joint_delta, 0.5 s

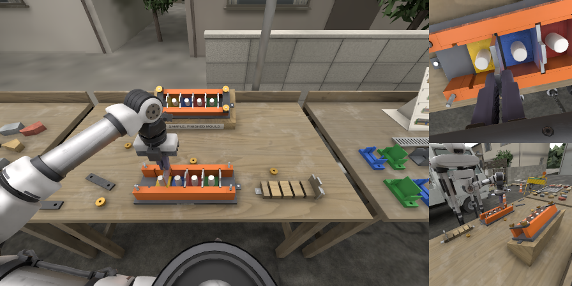R joints -89 97 77 126 77 96 -38, 584 162 135, 1 0 -100, 0 -100 0, 5. Torso joints 598. Base. Head 0 45. Camera 251 0 572, 71 0 -71, 0 -100 0

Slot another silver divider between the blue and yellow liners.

R501498507502506496493495 B500500500
